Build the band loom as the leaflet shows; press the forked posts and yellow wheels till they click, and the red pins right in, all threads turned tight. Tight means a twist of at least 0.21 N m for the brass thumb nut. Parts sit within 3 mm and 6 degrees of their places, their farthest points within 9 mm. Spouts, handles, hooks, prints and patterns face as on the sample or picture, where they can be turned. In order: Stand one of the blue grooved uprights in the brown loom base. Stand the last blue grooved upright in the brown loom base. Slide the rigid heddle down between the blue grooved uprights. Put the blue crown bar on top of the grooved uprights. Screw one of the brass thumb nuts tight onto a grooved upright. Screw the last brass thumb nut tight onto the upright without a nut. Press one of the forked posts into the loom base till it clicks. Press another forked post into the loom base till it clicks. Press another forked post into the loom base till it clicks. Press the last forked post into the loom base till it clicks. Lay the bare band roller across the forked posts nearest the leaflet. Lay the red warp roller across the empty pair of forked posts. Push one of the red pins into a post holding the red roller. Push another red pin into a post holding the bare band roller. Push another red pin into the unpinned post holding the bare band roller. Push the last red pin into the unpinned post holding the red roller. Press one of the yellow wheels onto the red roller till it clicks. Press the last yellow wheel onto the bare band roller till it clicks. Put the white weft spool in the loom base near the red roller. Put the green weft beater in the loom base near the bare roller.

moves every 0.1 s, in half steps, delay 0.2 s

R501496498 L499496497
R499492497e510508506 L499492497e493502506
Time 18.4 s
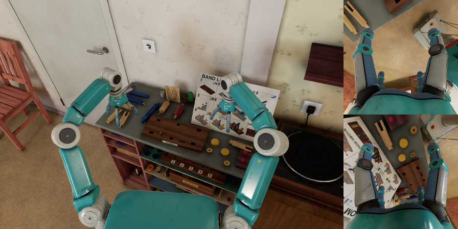C546 R544718450500600499401500512126t500427623i572500623m500572623r428500623e568678383 L421706458501600500599499489126t500573623i573500623m500427623r427500623e383672399

R498480495e524516516 L501480496e486502514
R500464496503500499500e527512519 L501464496e484496519
R501450496e520504521 L500452496502500501500e488488519
R501442496e510500523 L500444496e495484517
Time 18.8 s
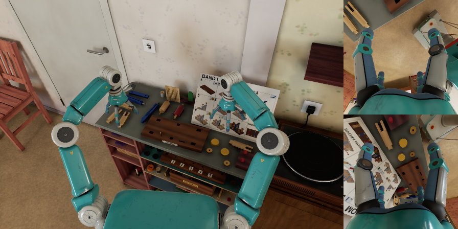C546 R543715450500600499401501512126t500427623i572500623m500572623r428500623e570680385 L421703457501600500599499489126t500573623i573500623m500427623r427500623e382672400

R501446498e503494520 L499446497e500480515
R500454500e499486514 L501454498e500476511
R498456499e497482512 L501458498e501474509
R499458497e498480510 L501458498e501472507
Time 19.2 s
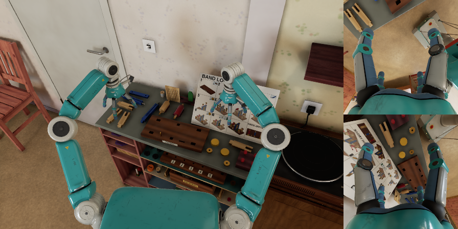C546 R544704450501600500401501512126t500427623i572500623m500572623r428500623e573679389 L420692457500600501599500489126t500573623i573500623m500427623r427500623e381669404

R501460498e498480510 L500458500e501474507
R500458500e495474507 L500458500e503476510
R500458500e493466501 L500458500e503476510
R498462499e494464498 L500462500e501474507
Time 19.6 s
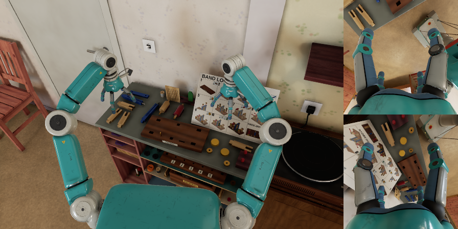C546 R544695450501600500401501512126t500427623i572500623m500572623r428500623e572675391 L420683457500600500599500489126t500573623i573500623m500427623r427500623e381663406

R500472500e501466498 L501472498e496474505
Re503482499 L502488501e495484502
hold
L498498499498500499500
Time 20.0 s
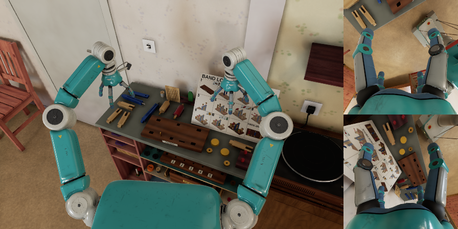C546 R544688450501600500401501512126t500427623i572500623m500572623r428500623e572667391 L421676457500600501599500489126t500573623i573500623m500427623r427500623e381657407

L499494497
R500492496500500500500
hold
hold
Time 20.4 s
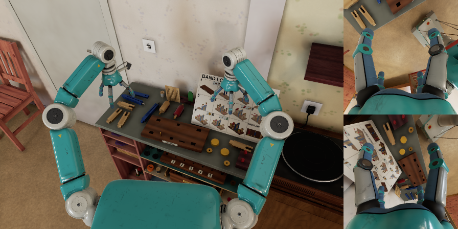C546 R544689450501600500401501512126t500427623i572500623m500572623r428500623e572667391 L420677458501600500599499489126t500573623i573500623m500427623r427500623e381657407

hold
hold
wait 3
B504500493
B513500479
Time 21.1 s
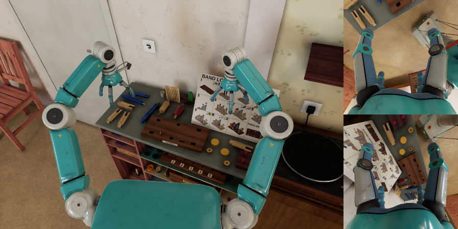C546 R544688450501600500401501512126t500427623i572500623m500572623r428500623e572667391 L421676458501600500599499489126t500573623i573500623m500427623r427500623e381657407

R502500501 L502498501 B522499461
L505500504 B530498446
R504500500499502502500 L506500502500502500500 B535496439
R503498499 L504498501 B538494440
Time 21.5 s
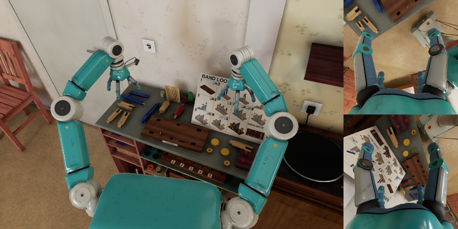C546 R554688450501600500402501520126t500427623i572500623m500572623r428500623e576667391 L431676468501600500598499481126t500573623i573500623m500427623r427500623e386657418

B538492449
B534490464
R497496501 B527488478
L495496496 B518487493
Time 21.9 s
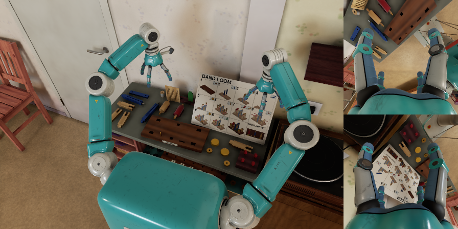C546 R578688444500600500409500540126t500427623i572500623m500572623r428500623e589667380 L463676487501600500592499460126t500573623i573500623m500427623r427500623e410657450

R495494496 L492494493 B508485509
hold
hold
hold
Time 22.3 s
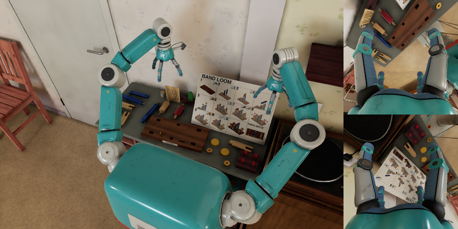C546 R588689446499600499412500547126t500427623i572500623m500572623r428500623e593667380 L475677496500600499589499454126t500573623i573500623m500427623r427500623e420657462

hold
hold
R496496499
hold
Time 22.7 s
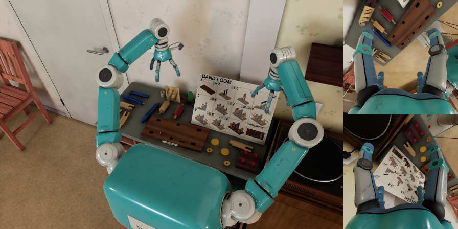C546 R586689447500600499411500545126t500427623i572500623m500572623r428500623e593667382 L472676495501600500590499456126t500573623i573500623m500427623r427500623e418657461

hold
hold
L493518508t500497500i496500500m500503500r504500500e487500501 B500500500
L486542518500502500500t500488500i488500500m500512500r512500500e476500501
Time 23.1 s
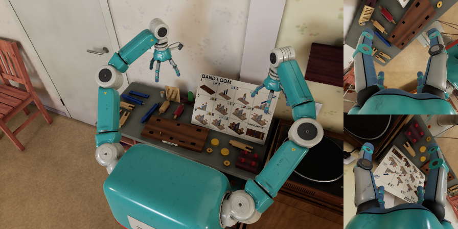C546 R586688447500600499411500545126t500427623i572500623m500572623r428500623e593667382 L472676495501600500590499456126t500573623i573500623m500427623r427500623e418657461

L479566530t500488500i488500500m500512500r512500500e469510507
L474580537500502500500t500490500i489500500m500511500r511500500e465526516
L472592543498504499500t500493500i489500500m500511500r511500500e465536523
L471598545t500494500i489500500m500511500r511500500e470542527
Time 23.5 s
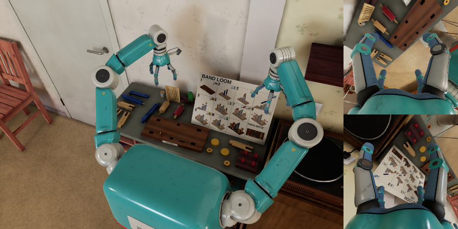C546 R586689447500600499411500545126t500427623i572500623m500572623r428500623e593667382 L470685499501600500589499455113t500563624i563500624m500437624r437500624e414658462

L471602546500504500500t500495500i489500500m500511500r511500500
L471602546t500495500i491500500m500509500r509500500
L471600546500504500500t500493500i496500500m500504500r504500500
L471600546t500492500i497500500m500504500r503500500
